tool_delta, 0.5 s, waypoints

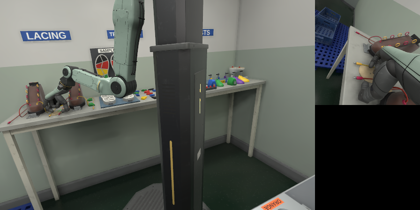R -603 285 857, -5 100 4, -99 -6 10, 31, tips 21 21 129, 22 89 131, 8 52 90, -13 49 80. Base. Camera 1111, -2 31 95, 100 7 0

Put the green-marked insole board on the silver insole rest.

R481502505498498527499t500502500i500501500m501500500r500500500
